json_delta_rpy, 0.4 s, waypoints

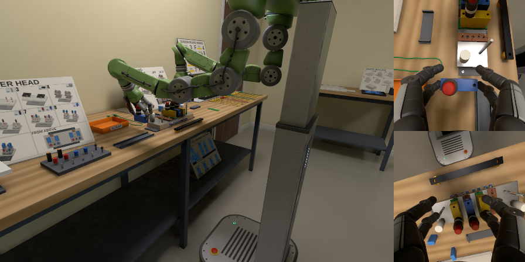R 489 -42 135, -13 3 -99, 25 97 0, 85, tips 18 -51 147, 18 51 147, -18 51 147, -18 -50 147. L 573 184 90, -1 -51 -86, -100 0 1, 60, tips 18 38 146, 18 -38 147, -18 -43 147, -18 43 147. Base. Camera -243 961 397, 50 -80 -34, -84 -55 4

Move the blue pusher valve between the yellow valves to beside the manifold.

{"right": {"position": {"x": 39.9, "y": 31.7, "z": 12.9}, "rotation": {"roll": 4.4, "pitch": 15.2, "yaw": -41.7}, "thumb": {"thumb_x": 0.0, "thumb_y": 0.3, "thumb_z": -0.1}, "index": {"index_x": 0.0, "index_y": -0.1, "index_z": -0.1}, "middle": {"middle_x": 0.0, "middle_y": 0.0, "middle_z": -0.1}, "ring": {"ring_x": 0.0, "ring_y": -0.3, "ring_z": 0.0}}, "left": {"position": {"x": 2.0, "y": 3.6, "z": -45.9}, "rotation": {"roll": 0.4, "pitch": -0.4, "yaw": 0.2}, "grip": 0.53, "thumb": {"thumb_x": 0.0, "thumb_y": 5.0, "thumb_z": 1.0}, "index": {"index_x": 0.0, "index_y": -5.0, "index_z": 0.0}, "middle": {"middle_x": 0.0, "middle_y": 24.1, "middle_z": -4.1}, "ring": {"ring_x": 0.0, "ring_y": -23.1, "ring_z": -4.1}}, "base": {"forward": 0.0, "left": 0.1, "turn_left": 0.0}}
